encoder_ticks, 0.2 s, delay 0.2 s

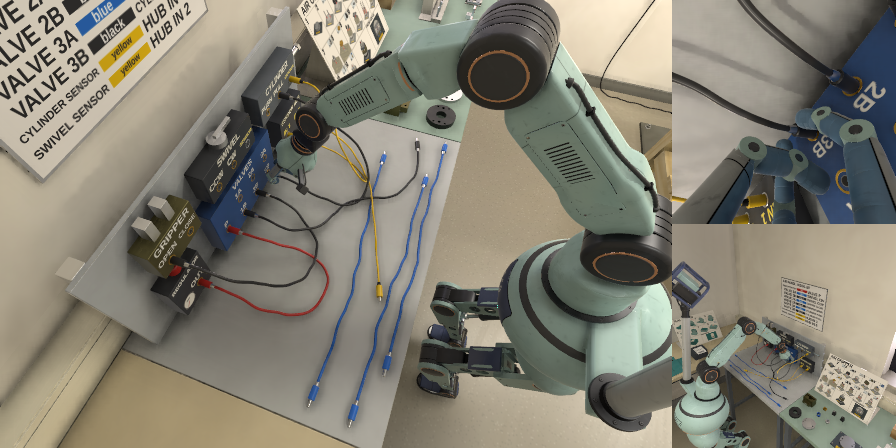R joints 7 35 91 11 20 -16, 625 -67 51, 42 0 -91, 91 0 42, 32, tips 0 29 102, 19 10 147, -19 11 147. Torso joints 216. Base. Camera 312 435 787, 17 -49 -86, -94 -34 1
2127,2442,3082,2175,2277,1862,32,0,29,102,19,10,147,-19,11,147,216,0,0,2048

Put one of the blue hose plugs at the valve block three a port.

2128,2406,3100,2161,2293,1880,31,0,28,103,18,10,147,-18,11,146,216,0,0,2048
